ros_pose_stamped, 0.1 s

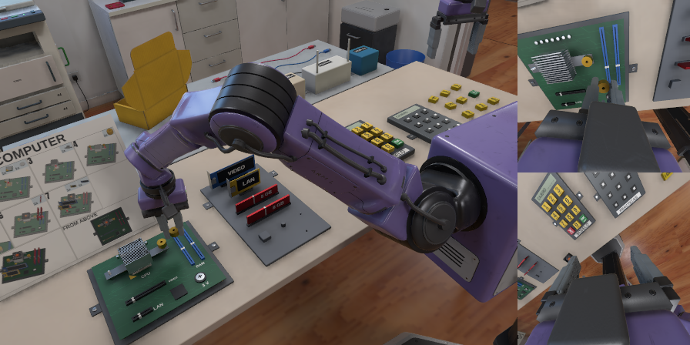R 420 -230 320, 0 0 -100, -39 -92 0, 94. L 439 548 93, 0 0 -100, -24 -97 0, 21. Base. Camera -205 612 718, 72 -32 -62, -46 -88 -8
right_pose: {position: {x: 0.4205, y: -0.2299, z: 0.3197}, orientation: {x: 0.980, y: -0.198, z: 0.001, w: 0.001}}
right_gripper: {position: 0.0940}
left_pose: {position: {x: 0.4388, y: 0.5479, z: 0.0927}, orientation: {x: 0.993, y: -0.120, z: 0.000, w: 0.002}}
left_gripper: {position: 0.0206}
base: {forward: 0.0000, left: 0.0000, turn_left: 0.000}

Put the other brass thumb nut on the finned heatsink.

right_pose: {position: {x: 0.4205, y: -0.2300, z: 0.3194}, orientation: {x: 0.980, y: -0.198, z: 0.001, w: 0.001}}
left_pose: {position: {x: 0.4467, y: 0.6154, z: 0.0975}, orientation: {x: 1.000, y: -0.011, z: 0.001, w: 0.001}}
left_gripper: {position: 0.0152}
